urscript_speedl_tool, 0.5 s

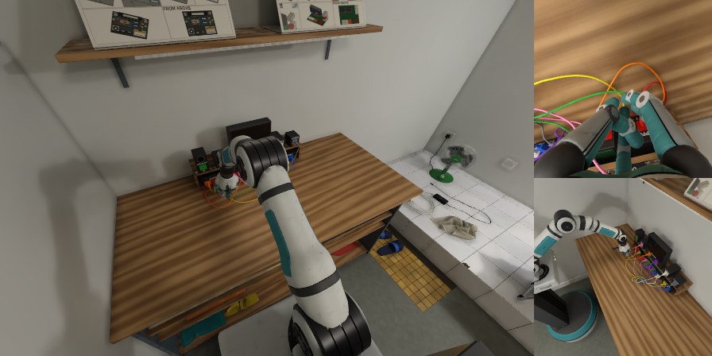R -199 761 709, -15 98 14, -70 -21 68, 30, tips 0 28 100, 8 -2 146, 12 17 147, -10 18 149, -12 -7 147. Base. Camera 835, 0 68 73, 100 0 0

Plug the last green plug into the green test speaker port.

speedl(in_tool([0.000, 0.000, 0.000, 0.00, 0.00, 0.00]), a=5)
rq_move(199)
set_thumb([0.000, 0.000, 0.000])
set_index([0.020, -0.005, -0.001])
set_middle([0.000, 0.000, 0.000])
set_ring([-0.004, 0.002, -0.002])
set_little([-0.012, -0.002, 0.000])
set_base([0.000, 0.000, 0.000])
